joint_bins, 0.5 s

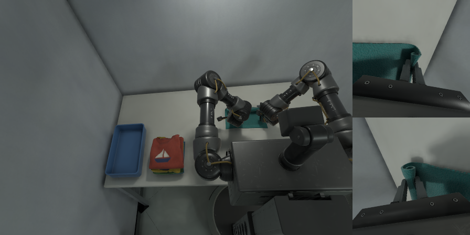R joints 102 -1 -131 121 -73 -53 127, 537 -88 32, 74 7 -66, -67 2 -74, 22. L joints 101 0 -129 120 -70 -53 121, 539 74 32, 74 -9 -67, 67 -1 74, 8. Torso joints 636. Base. Camera -182 278 1074, 55 13 -83, 1 -99 -14

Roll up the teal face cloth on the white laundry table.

144 147 152 134 145 179 96 59 145 142 146 135 142 179 105 56 126 128 128 128
